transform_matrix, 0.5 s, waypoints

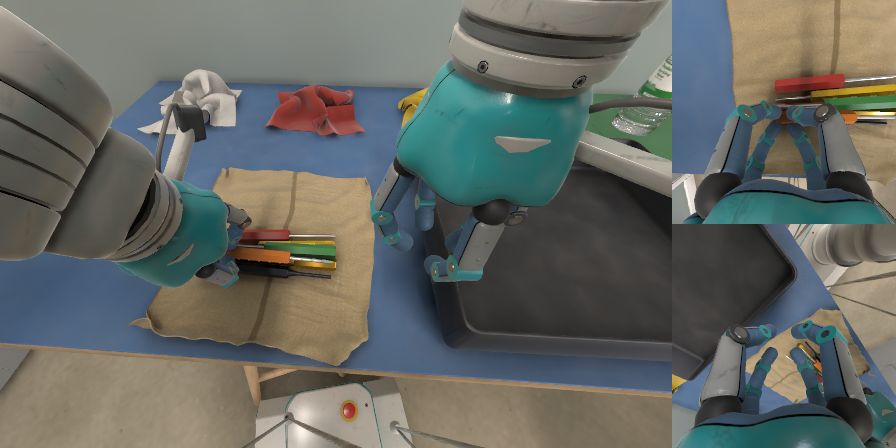R 256 -105 108, 0 0 -100, 16 99 0, 27, tips 0 -20 123, 20 0 123, 0 20 123, -20 0 123. L 322 95 36, 38 -2 -92, 47 -86 22, 12, tips 0 13 121, 13 0 122, 0 -13 122, -14 0 122. Base. Head -9 52. Camera 151 -11 277, 61 -9 -79, -15 -99 0
right matrix: -0.987 0.162 -0.004 0.256 0.162 0.987 0.004 -0.105 0.005 0.003 -1.000 0.108; gripper: 0.027; thumb: 0.000 -0.020 0.123; index: 0.020 0.000 0.123; middle: 0.000 0.020 0.123; ring: -0.020 0.000 0.123
left matrix: 0.797 0.467 0.382 0.322 0.513 -0.858 -0.023 0.095 0.317 0.215 -0.924 0.036; gripper: 0.012; thumb: 0.000 0.013 0.121; index: 0.013 0.000 0.122; middle: 0.000 -0.013 0.122; ring: -0.014 0.000 0.122
base: 0.000 0.000 0.000
head: -0.150 0.902

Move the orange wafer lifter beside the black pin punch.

left matrix: 0.798 0.467 0.382 0.322 0.513 -0.858 -0.024 0.095 0.317 0.215 -0.924 0.034; gripper: 0.000; thumb: 0.000 0.000 0.113; index: -0.009 0.000 0.108; middle: 0.000 0.008 0.108; ring: 0.009 0.000 0.107
